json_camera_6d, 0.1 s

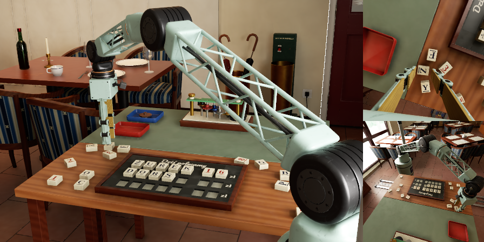R -291 57 1784, 3 95 32, -9 32 -94, 56. Base. Camera 690, -2 -94 -33
{"arm": {"position": [-0.291, 0.057, 1.784], "rotation": [0.996, -0.003, -0.094, -0.088, 0.318, -0.944], "gripper": 0.056}, "base": [0.000, 0.000, 0.000]}

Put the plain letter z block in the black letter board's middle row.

{"arm": {"position": [-0.291, 0.056, 1.785], "rotation": [0.997, 0.008, -0.082, -0.080, 0.328, -0.941], "gripper": 0.056}, "base": [0.000, 0.000, 0.000]}
